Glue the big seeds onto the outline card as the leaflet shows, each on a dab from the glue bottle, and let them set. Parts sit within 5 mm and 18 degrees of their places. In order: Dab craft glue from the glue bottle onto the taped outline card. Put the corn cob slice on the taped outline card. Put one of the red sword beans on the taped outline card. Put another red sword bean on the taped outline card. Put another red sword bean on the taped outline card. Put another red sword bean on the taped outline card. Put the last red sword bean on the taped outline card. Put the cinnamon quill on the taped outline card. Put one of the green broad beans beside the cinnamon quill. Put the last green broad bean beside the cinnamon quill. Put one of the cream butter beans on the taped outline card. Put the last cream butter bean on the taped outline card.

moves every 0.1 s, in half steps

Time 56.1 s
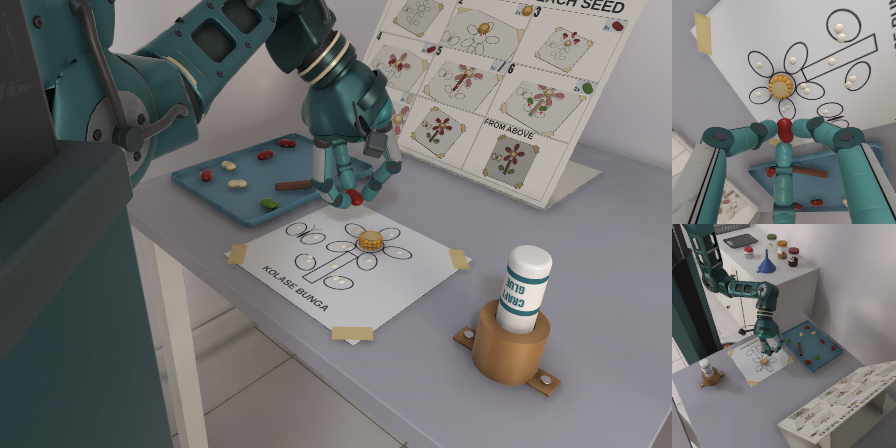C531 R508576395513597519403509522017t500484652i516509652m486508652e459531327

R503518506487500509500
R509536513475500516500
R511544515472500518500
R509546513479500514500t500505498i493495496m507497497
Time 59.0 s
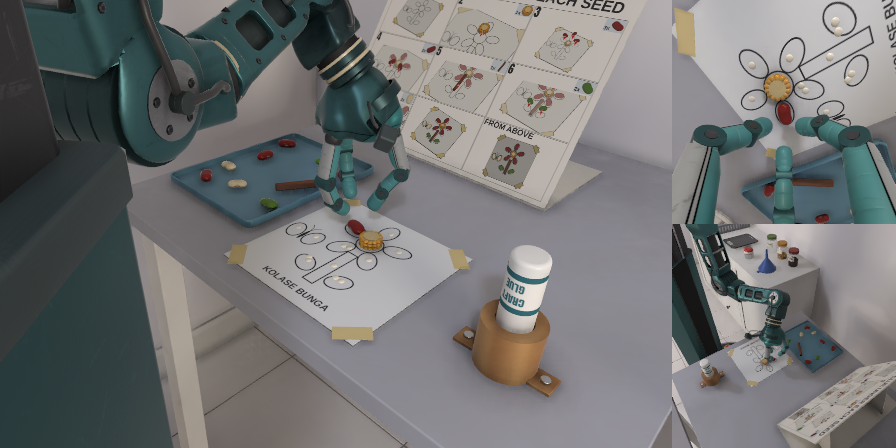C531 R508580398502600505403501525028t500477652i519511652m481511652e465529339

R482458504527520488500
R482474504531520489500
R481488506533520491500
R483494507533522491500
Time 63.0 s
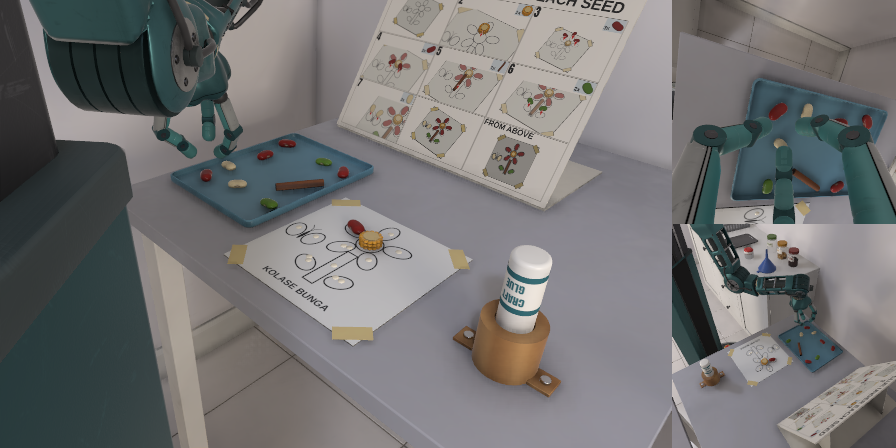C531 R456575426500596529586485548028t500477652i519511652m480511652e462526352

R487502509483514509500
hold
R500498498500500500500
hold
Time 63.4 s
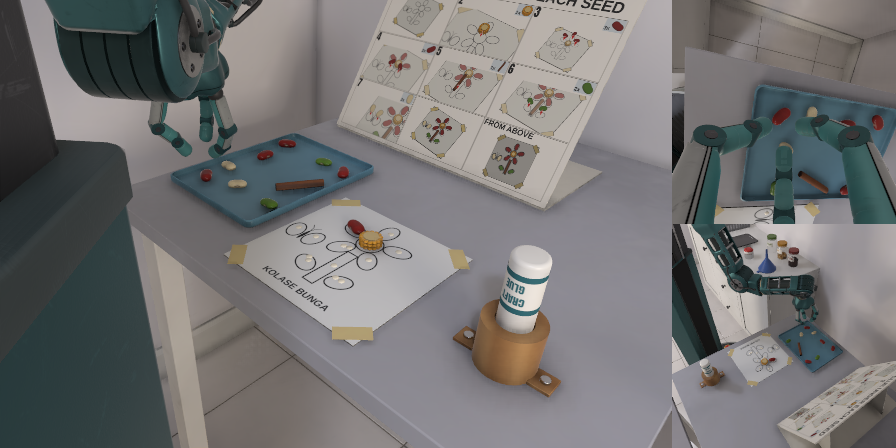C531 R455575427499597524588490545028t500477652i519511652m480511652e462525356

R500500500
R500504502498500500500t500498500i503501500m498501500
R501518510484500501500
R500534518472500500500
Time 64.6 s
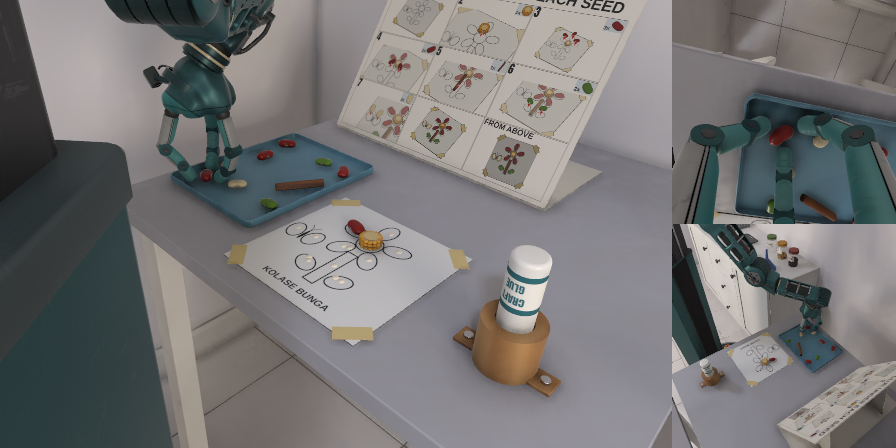C531 R455587430500600500588500547033t500475652i522513652m479512652e464514375

Rt500502501i499499501m501499501
Rt500504500i497498500m503498500
Rt500505500i496498500m504498500
Rt500506500i496497500m504497500
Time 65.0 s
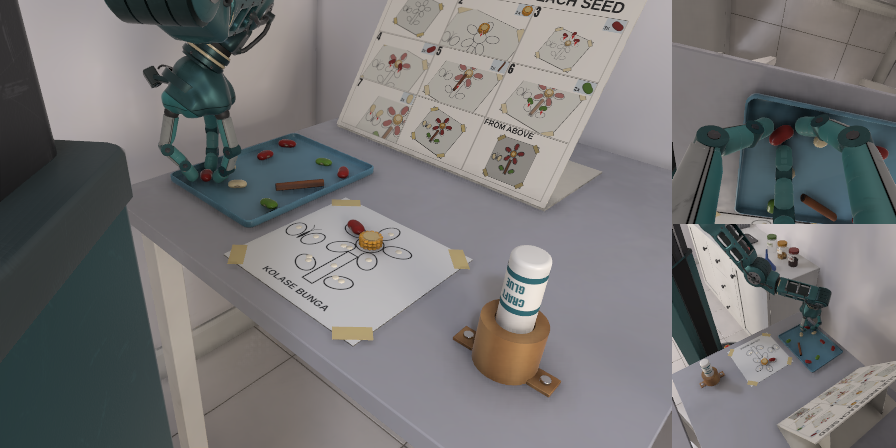C531 R455587430500600500588500547026t500480652i519511652m482511652e464514375

Rt500505500i496498500m504498500
Rt500505500i496498500m504498500
Rt500505500i496498500m504498500
Rt500501499i499499499m501499499
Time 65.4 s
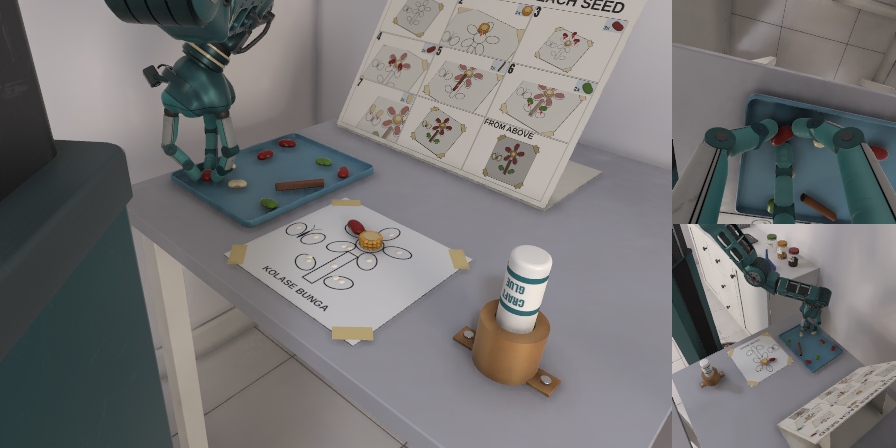C531 R455587430500600500588500547019t500483653i516509653m484509653e464514375

Rt500504498i495497497m505497497
Rt500507496i491495495m509495495
R502500500i492496496
R504484498
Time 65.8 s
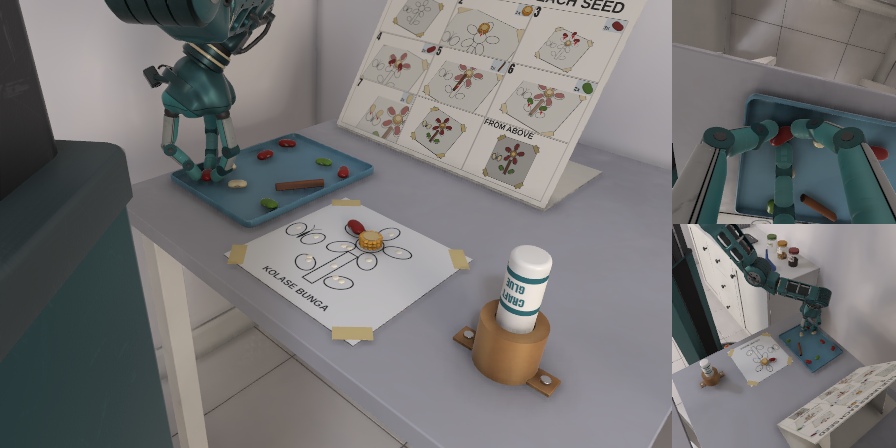C531 R455587430500600500588500547017t500484652i515509652m485509652e464514375

R506464497504502498500t500505498i494497498m506496498
R515450489516506497500t500504498i496498498m505497498
R524446482526510496500t500505498i495497498m506496497
R530456475533514495500i494496497
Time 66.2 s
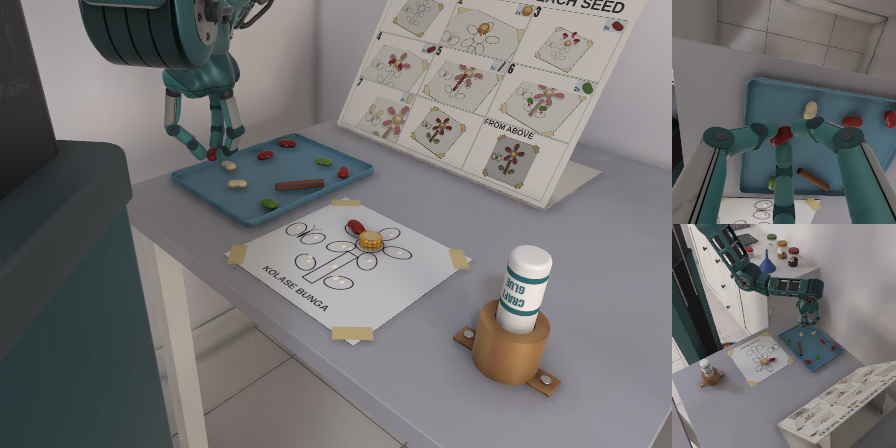C531 R459577428502599514590492542018t500484652i515509652m485509652e464520365

R534472475535514495500t500506497m508495496
R534488475536514497500
R534496477538514497500m507495496
R536500475538514497500i493496497
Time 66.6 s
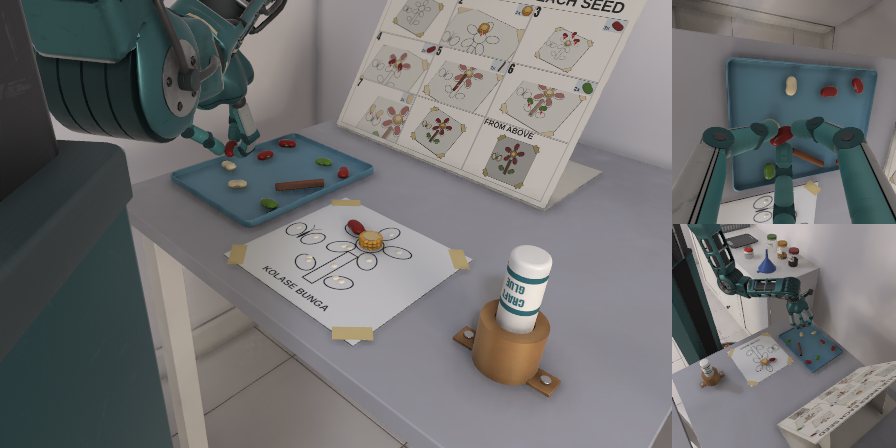C531 R466574424507592539594481528017t500484652i515509652m485509652e463528345

R540500473536516497500
R545500470536518499500
R551502466534520501500
R564502459530524501500t500506498i494496497m506496497
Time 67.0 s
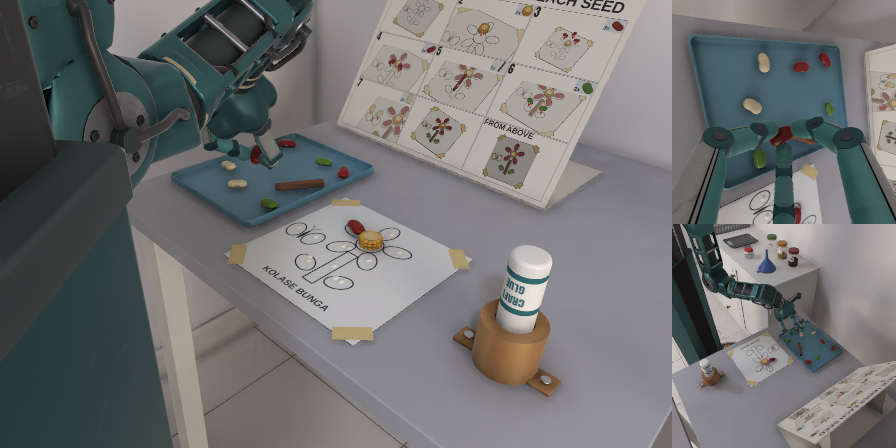C531 R475574419512581558596477512017t500484652i515509652m485509652e460531327

R576502454526530502500m507495497
R585502451514534503500
R589502450499534506500i493496497
R582502453487532511500
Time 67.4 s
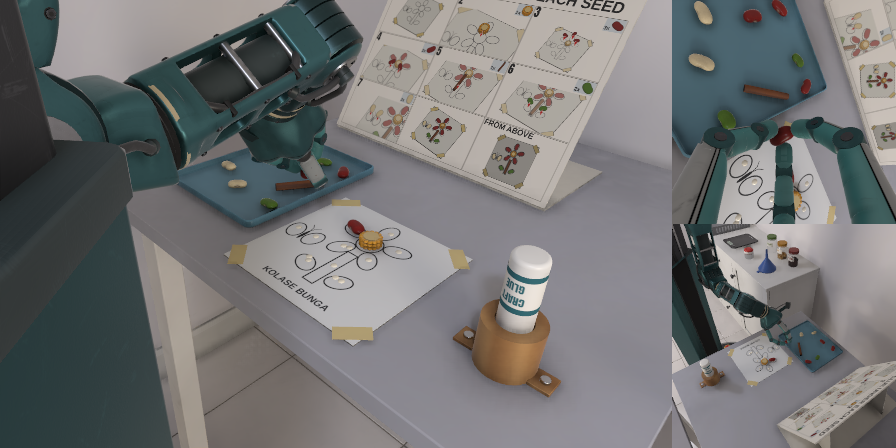C531 R493574408524575562597479488017t500484652i515509652m485509652e455531320

R576504460479530516500
R567506466474526518500
R561504469472524520500
R553504472470522519500
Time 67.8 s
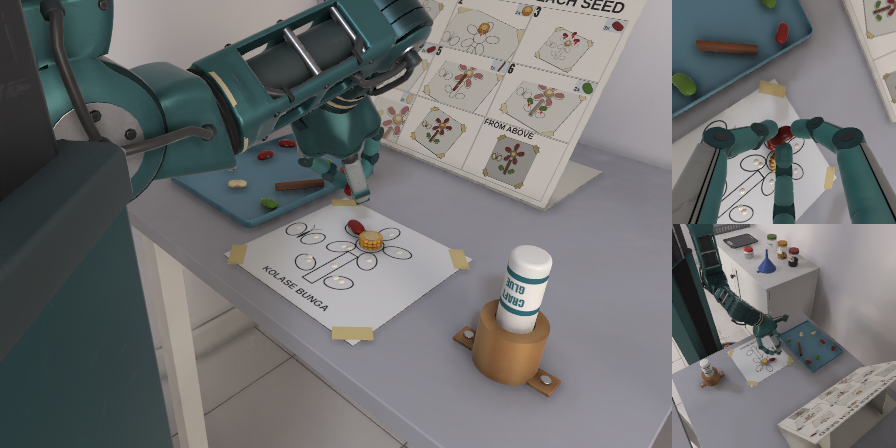C531 R509575399523588541595489470017t500484652i515509652m485509652e461531327

R550504474470522517500i494496497m506495497
R546504476470520517500t500504498i496497498m504496498
R542504480473518516500i496497498m504496498
R527502488481512510500i496497498m505496497
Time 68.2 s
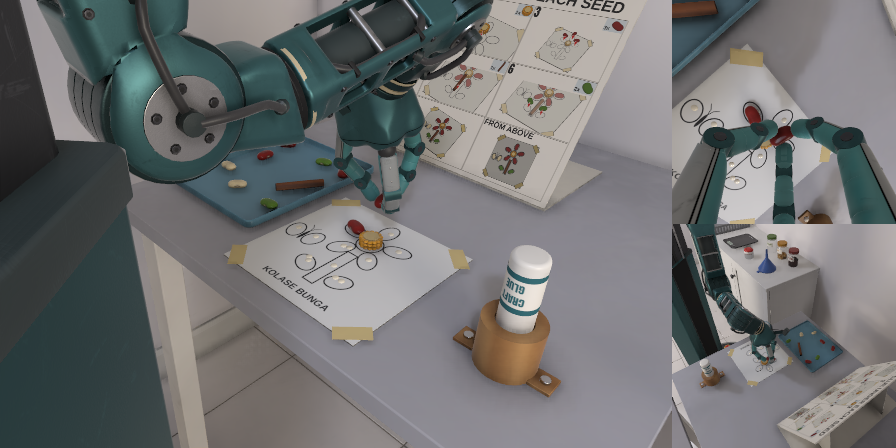C531 R518576394516597520591494459018t500483652i515509652m485509652e472529335

R510500495i496497498m505496497
Ri496497498m504496497
Ri496497498m504496498
R500502502498500500500i496497498m504496498
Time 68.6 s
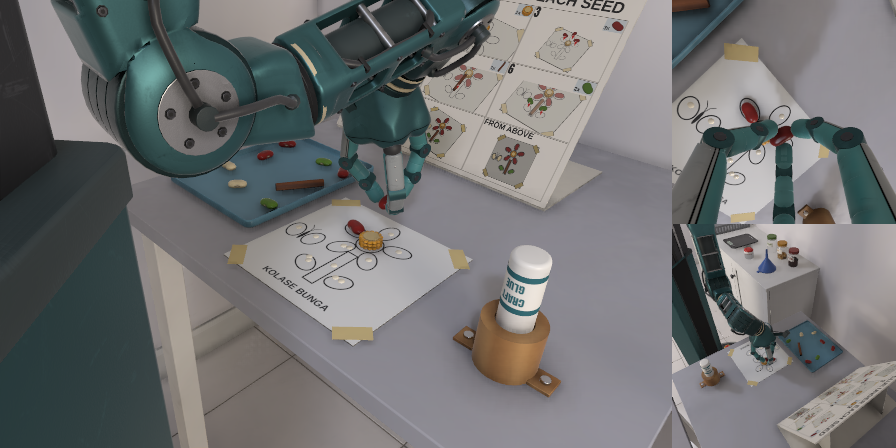C531 R518576394515597518591493458018t500484652i515509652m484509652e474529336

R503514506489500509500i496497498m504496498
R509530513480500518500i496497498m505496498
R511540515476500520500t500505498i496497498m505495498
R507544511478500518500i496497498m505495498
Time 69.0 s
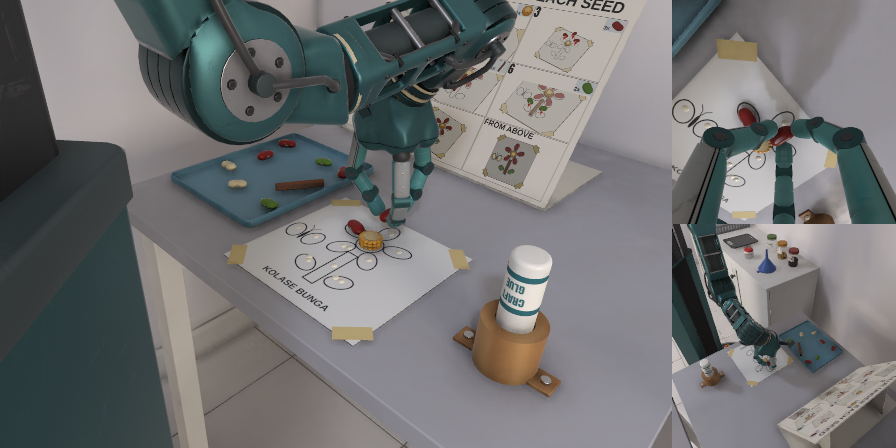C531 R520583395504600504591498459018t500484652i515509652m484509652e481526343

R503538506487500511500t500506498i495496498m506495497
R500526502t500506497i494496497m507494496
R498512498i495496497m506495496
R500504498500500500500t500504498i496497498m504496497
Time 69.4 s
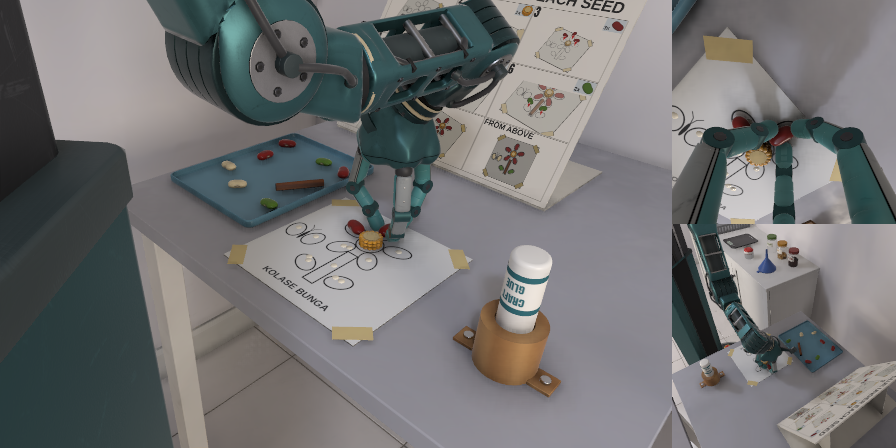C531 R520588396500600500591500459017t500484652i515509652m485509652e485523346

Ri496497498m504496498
Ri496497498m504496498
Ri497498498m503496498
Rt500501499i499499499m501499499
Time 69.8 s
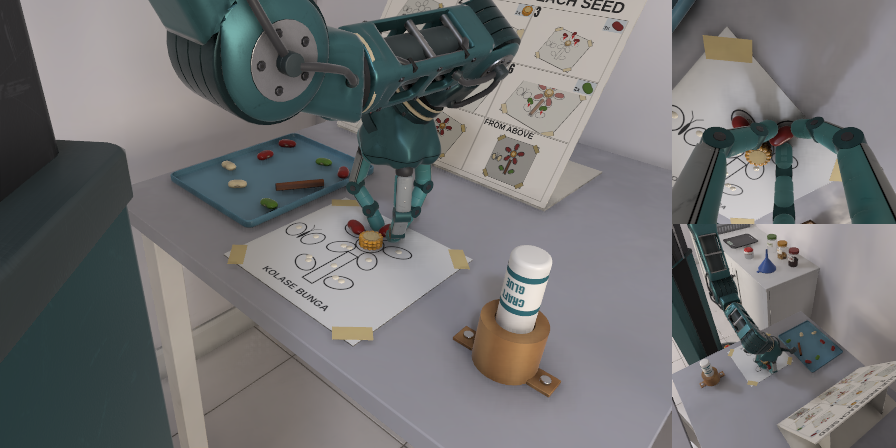C531 R520588396500600500591500459018t500484652i515509652m484509652e485523347

R500500500t500499500i501500500m499500500
Rt500499500
Rt500498500i502501500m499501500
Rt500497500i502501500m498501500
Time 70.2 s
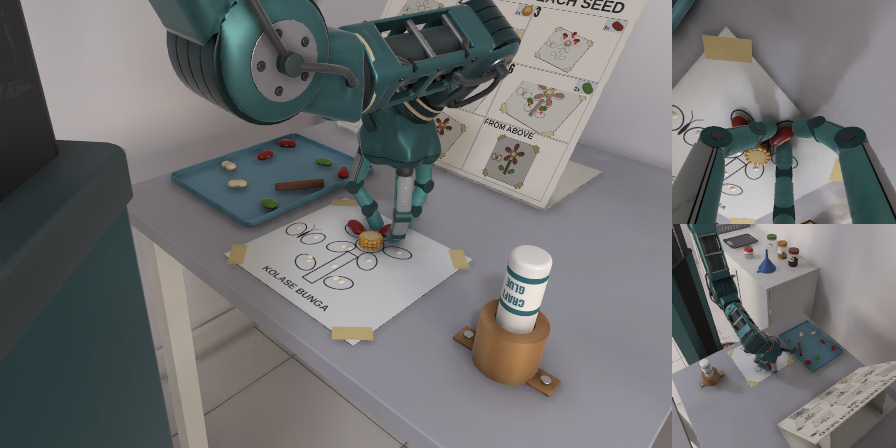C531 R520588396500600500591500459022t500482652i517510652m483510652e485523347

Rt500497500i503502500m497502500
Ri502501500m498501500
hold
R500498502
hold
R500496500t500499500
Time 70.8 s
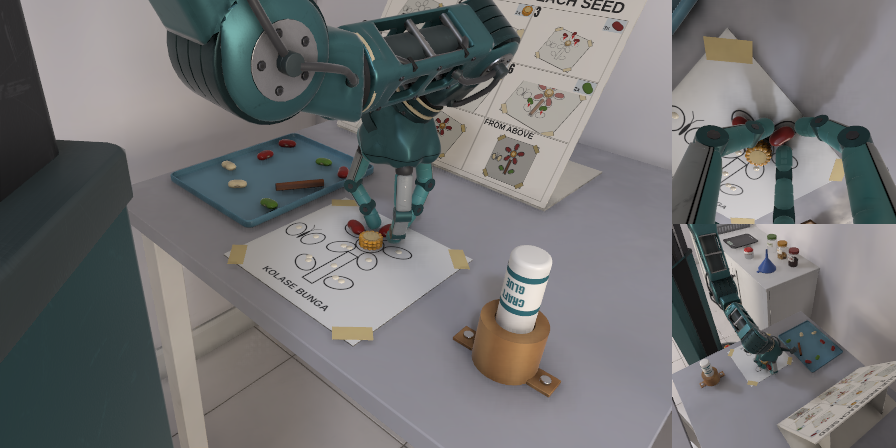C531 R520587396500600500591500459027t500479652i519511652m481511652e485523347

R500494500t500498500
R500480500502500500500i501500500
R498464504
R491448515510506495500
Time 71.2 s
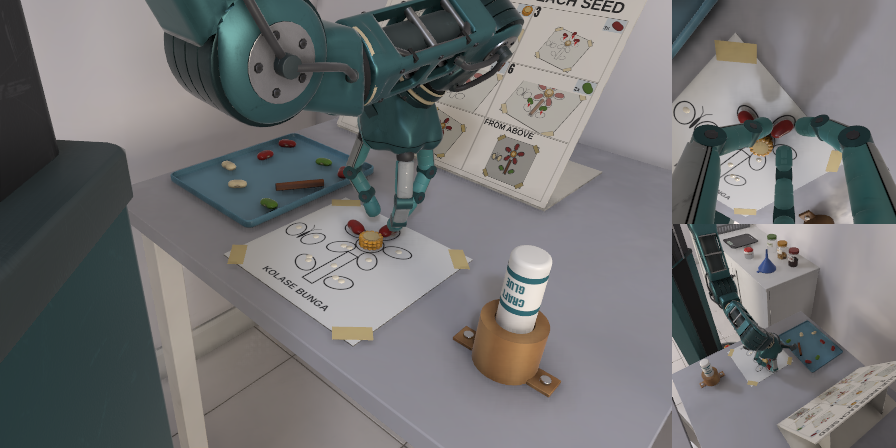C531 R520583396500600501591500459028t500477652i519511652m481511652e485524346

R482440526519514490500
R473452534525518488500
R470472540529520489500
R470488542531522491500
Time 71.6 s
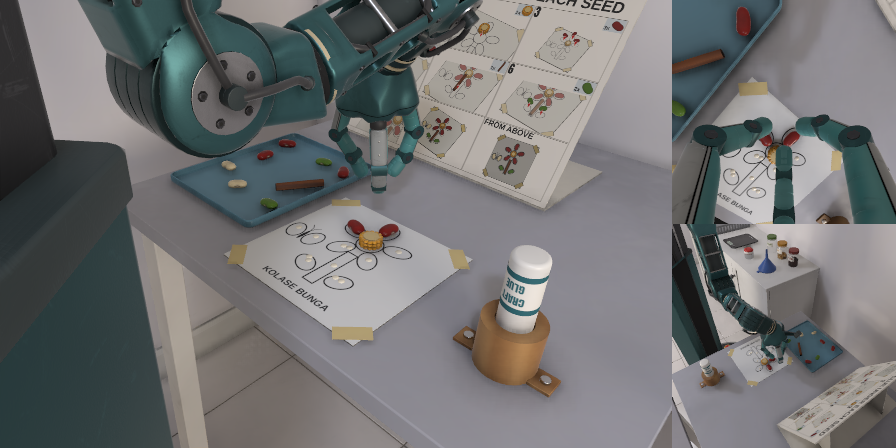C531 R514573405511598519584502446028t500477652i520511652m481511652e477527341

R470496544531522491500
R470500548531522493500
R465502551530522497500
R463502557530524503500
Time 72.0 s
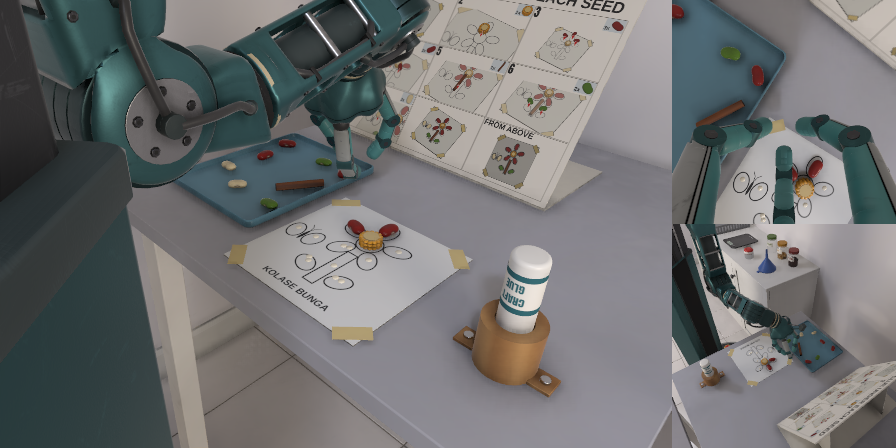C531 R508573416519591537575512434028t500477652i520511652m481511652e467530334

R460500563528526506500
R458500569523528512500
R455502572517528518500
R455504574510528523500
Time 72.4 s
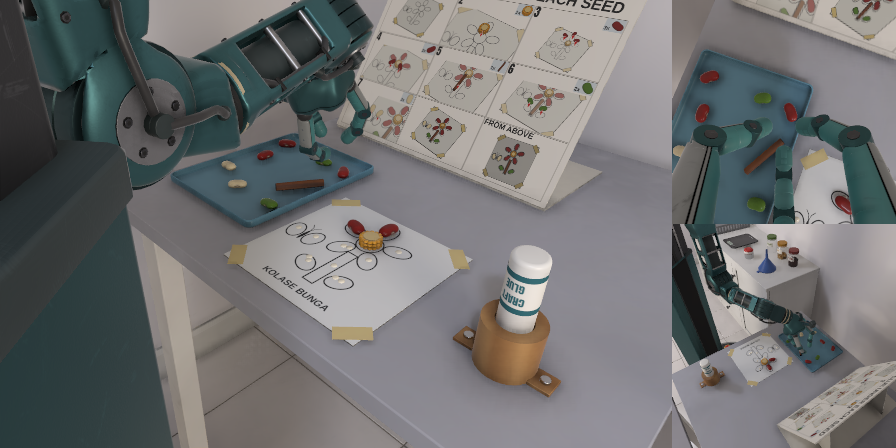C531 R499573430518587546558528423028t500477652i520511652m481511652e464530333

R457504575504528524500
R458504573496528526500
R458504571492528523500
R460504569488528523500
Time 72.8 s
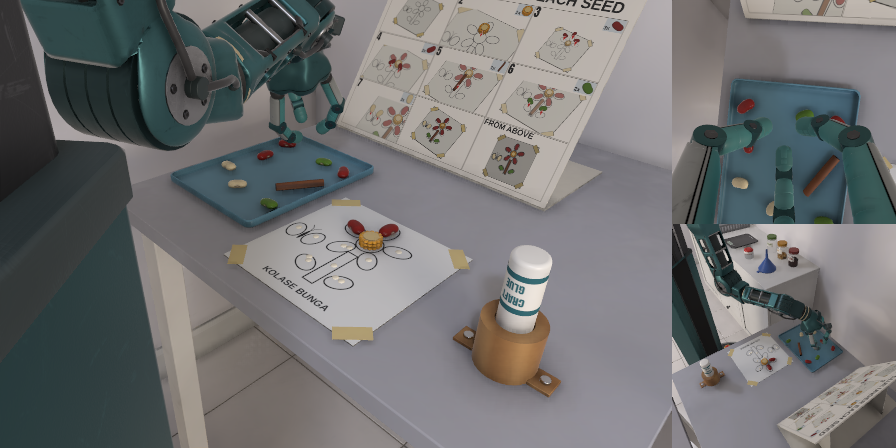C531 R489574445511591539535533412028t500477652i520511652m481511652e466528344

R462506565484526521500
R465504559482524519500
R469504552482522517500
R481502530489514509500
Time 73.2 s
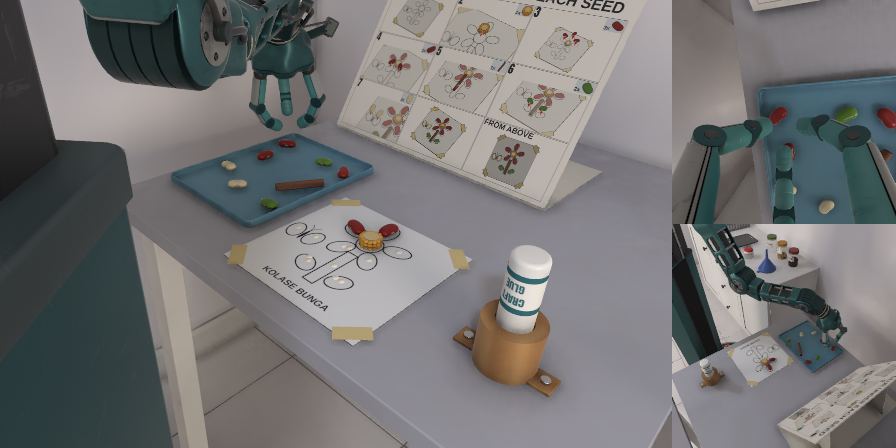C531 R483575457505596526515525404028t500477652i520511652m481511652e467523359

R493500509
hold
hold
hold
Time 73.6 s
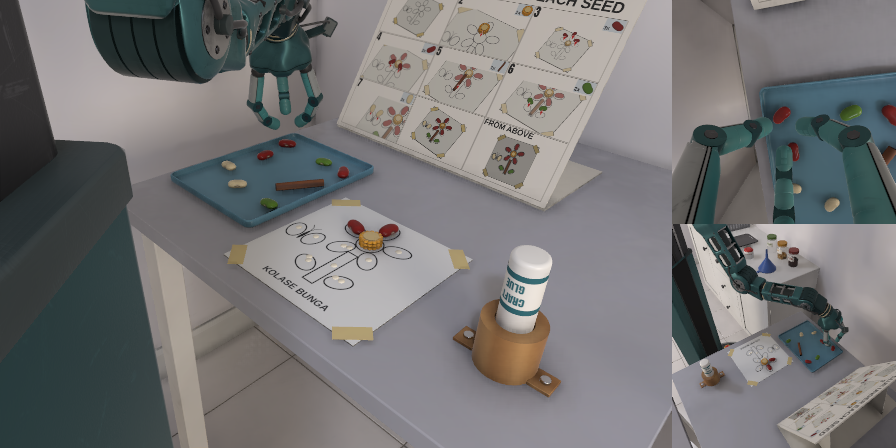C531 R482575457505597525515525404028t500477652i520511652m481511652e467522361

hold
R501516510486504505500t500499500i501501500m499501500
R502530518469506507500
R502540522465506507500
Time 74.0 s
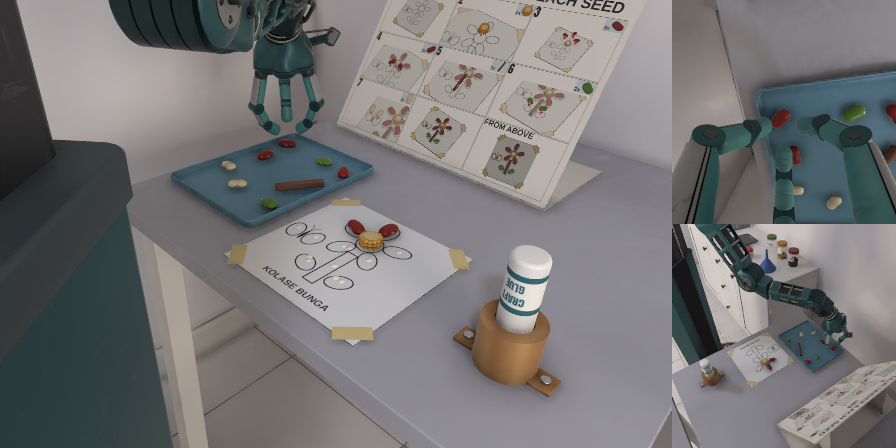C531 R482579459503599515512515402030t500477652i520512652m480511652e468518369

R501546516469506507500
R501538508482504504500
R500526502492502501500
R498514496
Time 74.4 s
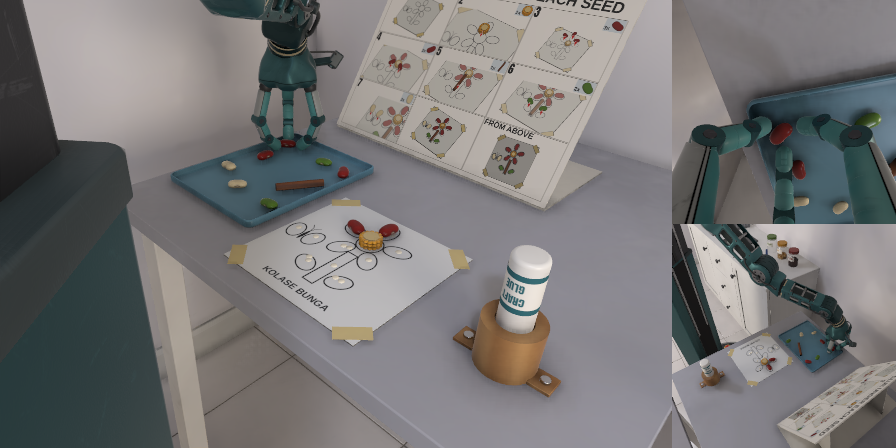C531 R482587460500600499509499400031t500476652i521512652m480512652e471507382

R501506494
hold
R500502498
hold
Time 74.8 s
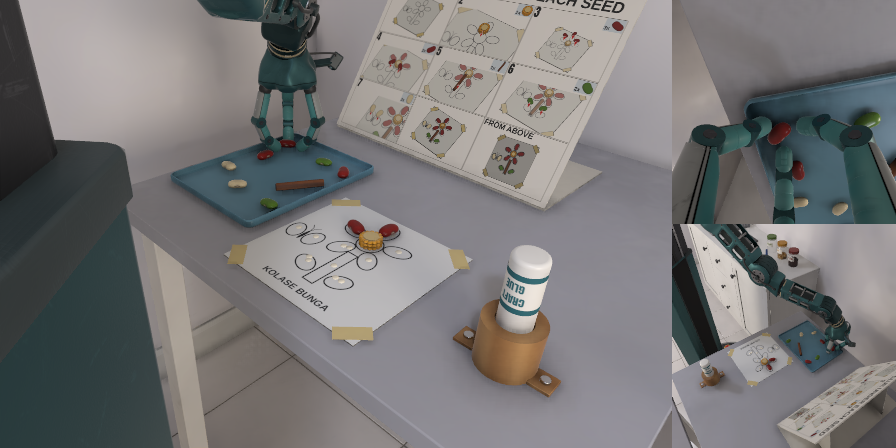C531 R483587460500600500509500400030t500476652i521512652m480512652e471507382

Rt500500501i500500501
Rt500502501i499499501m501499501
Rt500504500i496498500m503498500
Rt500506500i495497500m504498500
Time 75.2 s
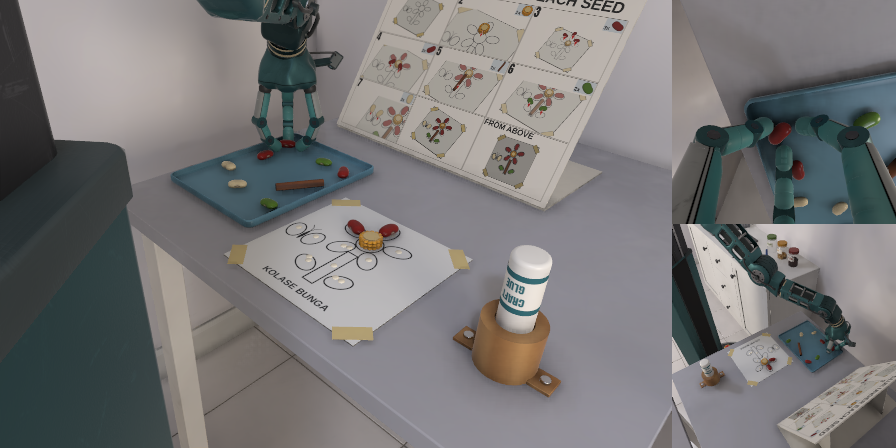C531 R483587460500600500509500400026t500479653i519511652m481511652e471507382

Rt500506500i495497500m505497500
Rt500505500i496498500
Rt500501500i499500500m501500500
Rt500504498i495497497m505497497
Rt500507496i491495495m509495495
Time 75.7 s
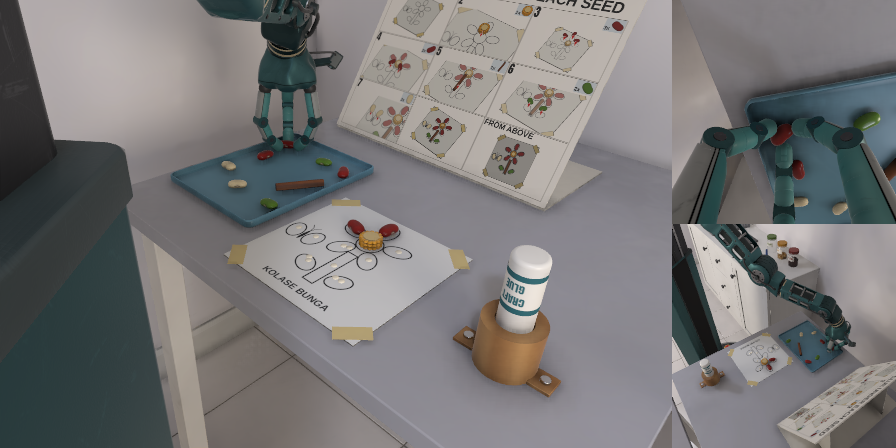C531 R483587460500600500509500400020t500482653i516509653m484509653e471507382

R500500498
R500486496500500500500
R503468494504502498500t500505498i494496497m506497497
R507452485510504497500t500504498i495497498m505497498
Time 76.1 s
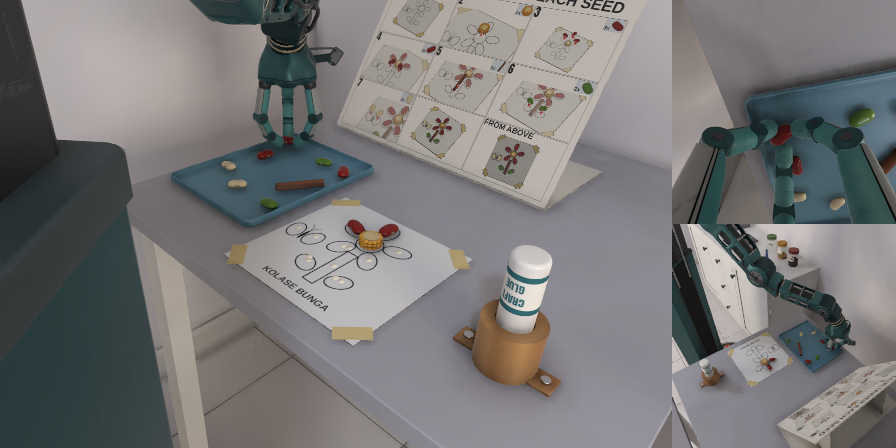C531 R483585459500600500509500400018t500483652i515509652m485509652e470510379

R513448469516504495500
R518452459523504494500t500506498i494496497m507496497
R525468448527506492500t500507497i492496496
R528482436533508491500
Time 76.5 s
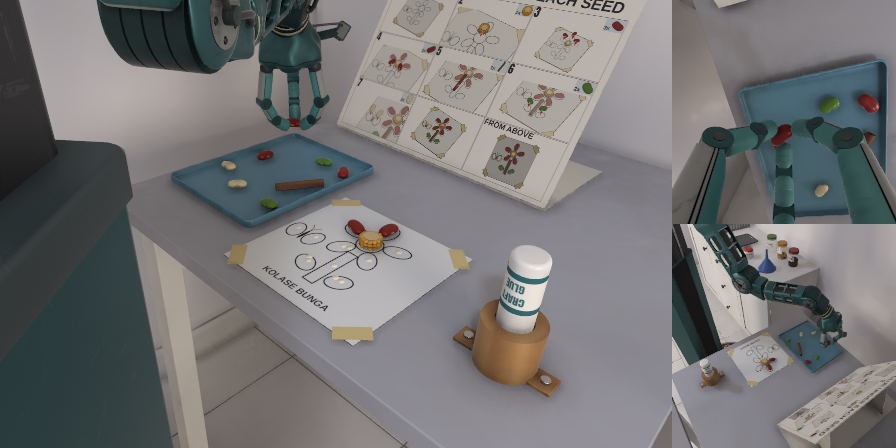C531 R487575452505598517505516401018t500483652i515509652m484509652e468522361

R530494430535510489500
R535498423535510489500
R540500411531512491500
R545502402525514490500
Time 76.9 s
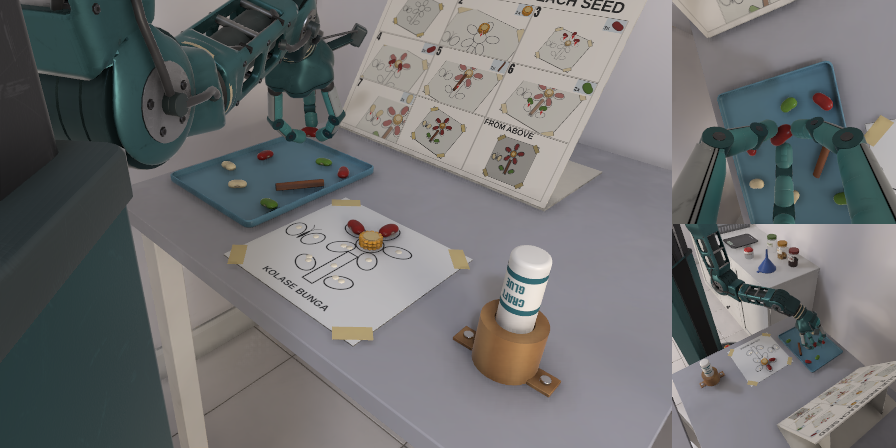C531 R494573436514591539500540408018t500483652i515509652m484509652e462530335

R547502400517514491500
R549502400507514495500
R549502402496514498500
R549504402490516501500
